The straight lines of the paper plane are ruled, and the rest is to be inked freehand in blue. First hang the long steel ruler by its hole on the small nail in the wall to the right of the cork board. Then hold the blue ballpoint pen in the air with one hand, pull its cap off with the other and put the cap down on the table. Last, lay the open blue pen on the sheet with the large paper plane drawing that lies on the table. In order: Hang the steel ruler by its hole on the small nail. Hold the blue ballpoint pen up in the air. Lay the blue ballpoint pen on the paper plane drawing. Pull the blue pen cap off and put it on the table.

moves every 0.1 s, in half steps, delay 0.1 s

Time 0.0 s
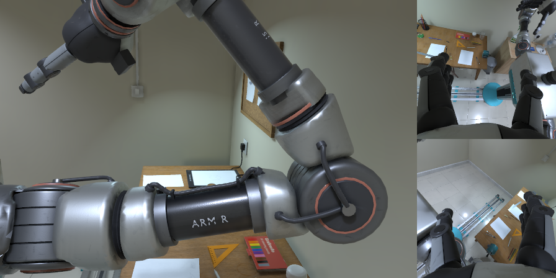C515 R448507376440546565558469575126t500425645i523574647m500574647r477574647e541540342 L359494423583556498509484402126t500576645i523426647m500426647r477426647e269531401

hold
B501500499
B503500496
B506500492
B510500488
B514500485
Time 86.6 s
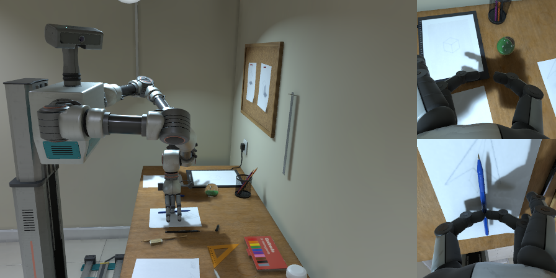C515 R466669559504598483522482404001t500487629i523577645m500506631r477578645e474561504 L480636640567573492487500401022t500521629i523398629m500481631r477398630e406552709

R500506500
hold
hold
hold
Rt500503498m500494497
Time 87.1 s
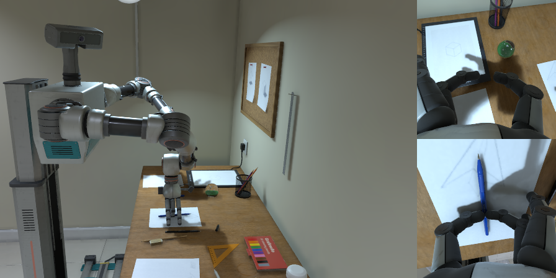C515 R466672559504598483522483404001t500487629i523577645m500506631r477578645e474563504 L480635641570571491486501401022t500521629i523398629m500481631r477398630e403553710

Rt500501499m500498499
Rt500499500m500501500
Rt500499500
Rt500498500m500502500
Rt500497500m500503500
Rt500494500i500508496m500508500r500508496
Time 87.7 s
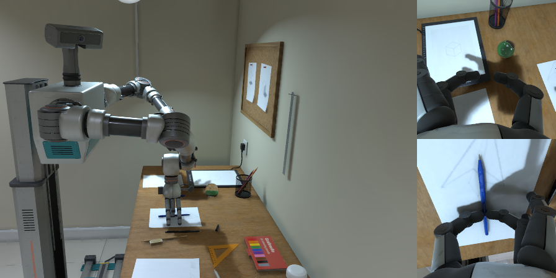C515 R466672559504598483522483404003t500486629i523577645m500507631r477578645e474563504 L480635641570571491486501401022t500521629i523398629m500481631r477398630e403553710

Rt500494500i500514492m500509500r500514492
Rt500497500i500514492r500517489
Ri500513492r500513491
Ri500509494m500502499r500511492
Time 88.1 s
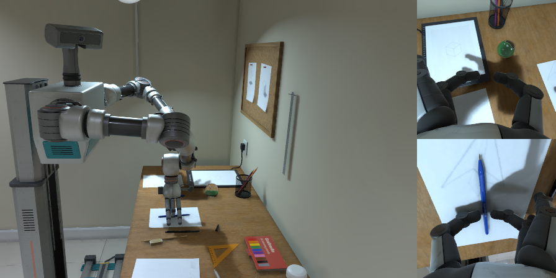C515 R466672559504598483522483404017t500481629i523589639m500515631r477590639e474563504 L480635641570571491486501401022t500521629i523398629m500481631r477398630e403553710

Ri500508494
Ri500507495r500505496
hold
hold
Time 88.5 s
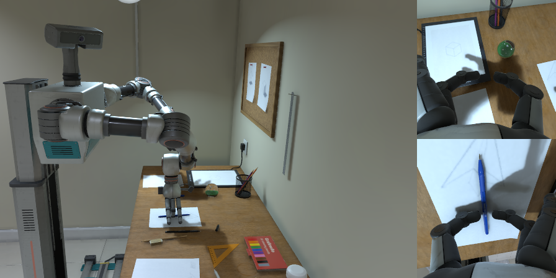C515 R466672559504598483522483404018t500481629i523600631m500517630r477601631e474563504 L480635641570571491486501401022t500521629i523398629m500481631r477398630e403553710

R500482500r500501499
R500460498
R506438494504498494500
R513428487507496486500
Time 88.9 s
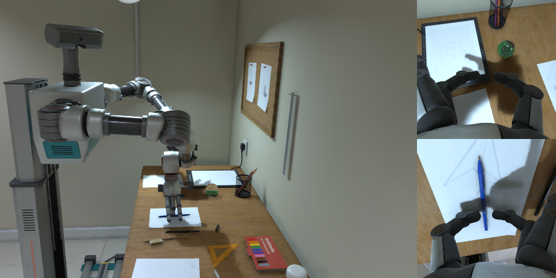C515 R466666558505599484522483404019t500481629i523602629m500517630r477602629e474557502 L481635641570571491486501401022t500521629i523398629m500481631r477398630e403553710

R521436479511492479500
R529448473513492475500
R531458473515492473500 L500500500
R531462473517490473500
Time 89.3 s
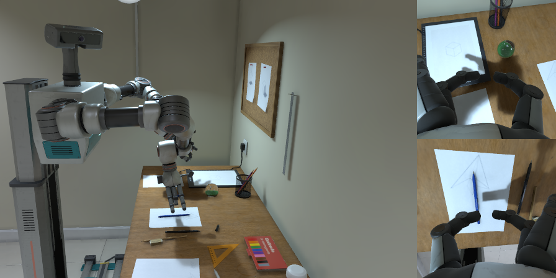C515 R471654555519598492525487404019t500481629i523602629m500517630r477602629e473547495 L480635641570571491486501401022t500521629i523398629m500481631r477398630e403553710

R531464473517490473500
R531464473515492471500
R531464473515492471500e488468457
R533464472517490473500
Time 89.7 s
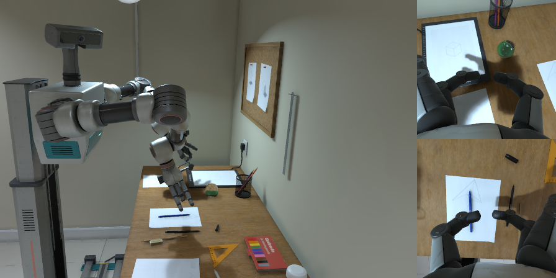C515 R478646549539592506530493405019t500481629i523602629m500517630r477602629e471538484 L480635641570571491486501401022t500521629i523398629m500481631r477398630e403553710

R531466473517490473500
R529466473515492473500
R525470477513494475500e485510439
R521476483511494481500e485524439
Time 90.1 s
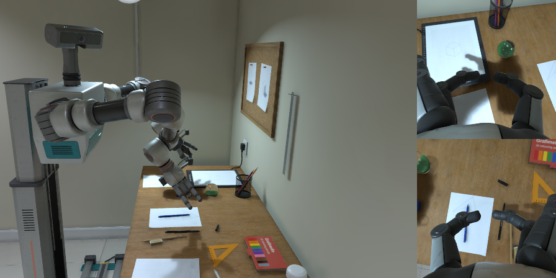C515 R485638543556581520536499407019t500481629i523602629m500517630r477602629e468535472 L480635641570571491486501401022t500521629i523398629m500481631r477398630e403553710

R512488489506498490500e492520460
R504496496502500496500
hold
hold
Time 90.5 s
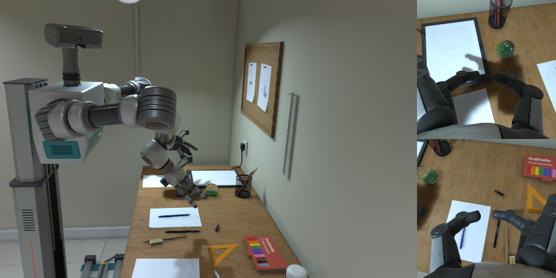C515 R488634541562574525538500407019t500481629i523602629m500517630r477602629e466538463 L480635641570571491486501401022t500521629i523398629m500481631r477398630e403553710

hold
hold
hold
hold
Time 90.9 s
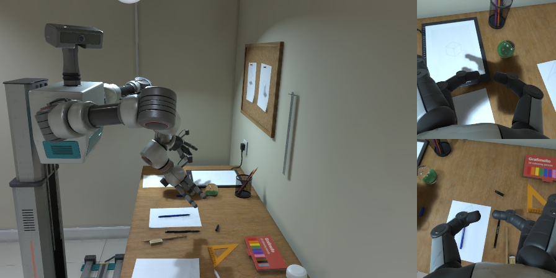C515 R488634541562574525538500407019t500481629i523602629m500517630r477602629e466538463 L480635641570571491486501401022t500521629i523398629m500481631r477398630e403553710

hold
hold
hold
hold
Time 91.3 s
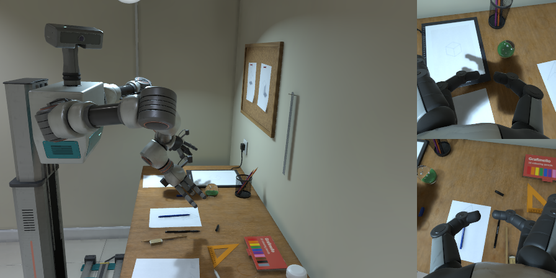C515 R488634541562574525538500407019t500481629i523602629m500517630r477602629e466538463 L480635641570571491486501401022t500521629i523398629m500481631r477398630e403553710

hold
hold
hold
hold
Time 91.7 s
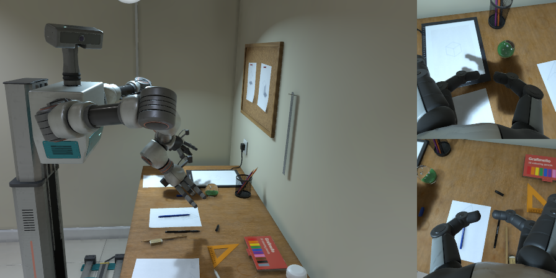C515 R488634541562574525538500407019t500481629i523602629m500517630r477602629e466538463 L480635641570571491486501401022t500521629i523398629m500481631r477398630e403553710

done
